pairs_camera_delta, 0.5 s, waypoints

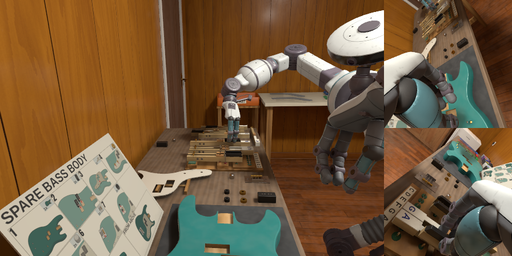R 183 46 1245, -7 98 17, -10 17 -98, 4, tips 22 44 153, 34 69 155, 10 69 155. L 264 88 476, -25 97 8, 21 13 -97, 20, tips 21 -38 153, 34 -78 154, 9 -78 155. Base. Camera 490, -4 -96 -28

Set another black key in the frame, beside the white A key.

R: position x=+1 y=+15 z=+4 grip=-4 thumb thumb_x=+2 thumb_y=+19 thumb_z=-7 index index_x=-2 index_y=-9 index_z=-3 middle middle_x=-2 middle_y=-11 middle_z=-6 | L: position x=+0 y=+0 z=+0 grip=+1 thumb thumb_x=+0 thumb_y=+0 thumb_z=+0 index index_x=+0 index_y=+0 index_z=+0 middle middle_x=+0 middle_y=+0 middle_z=+0 | base forward=+0 left=+0 turn_left=+0.0
